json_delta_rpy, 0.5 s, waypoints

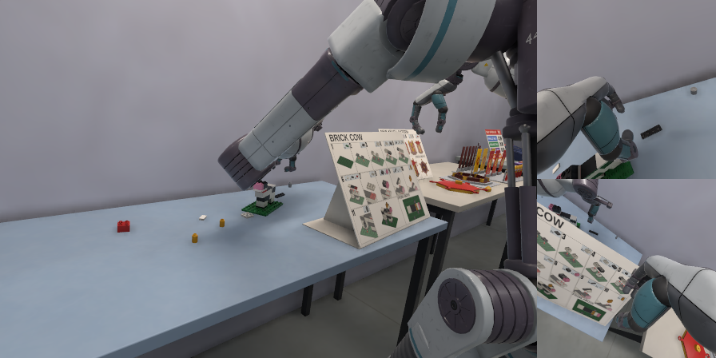R 594 -178 338, -17 -14 -98, 78 59 -22, 45, tips 21 26 153, 30 90 155, 5 91 154. L 732 328 113, -1 0 -100, -58 -81 0, 25, tips 24 -27 133, 25 -90 135, 9 -55 93. Base. Camera -554 477 394, 97 -8 -24, -6 -99 9

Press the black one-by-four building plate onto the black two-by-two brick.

{"right": {"rotation": {"roll": 0.1, "pitch": 0.0, "yaw": 0.0}, "thumb": {"thumb_x": 0.2, "thumb_y": 0.5, "thumb_z": 0.0}, "index": {"index_x": 0.0, "index_y": -0.2, "index_z": 0.5}, "middle": {"middle_x": 0.0, "middle_y": -0.1, "middle_z": -0.1}}, "left": {"position": {"x": 17.8, "y": -8.9, "z": -78.9}, "rotation": {"roll": -0.3, "pitch": -0.3, "yaw": -2.2}, "thumb": {"thumb_x": 0.2, "thumb_y": 0.3, "thumb_z": -0.1}, "index": {"index_x": -0.2, "index_y": 0.2, "index_z": -0.1}, "middle": {"middle_x": 0.0, "middle_y": 0.0, "middle_z": 0.1}}, "base": {"forward": 0.1, "left": 0.0, "turn_left": 0.0}}
